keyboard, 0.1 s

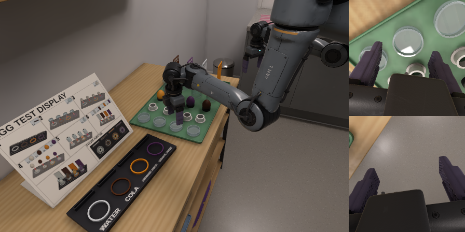R 402 580 1117, 0 100 0, 90 0 44, 94. L -23 606 747, 0 100 0, -43 0 90, 73. Base. Camera 680, -3 63 78, 100 4 0

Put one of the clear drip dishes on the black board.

R> f2 L> f2
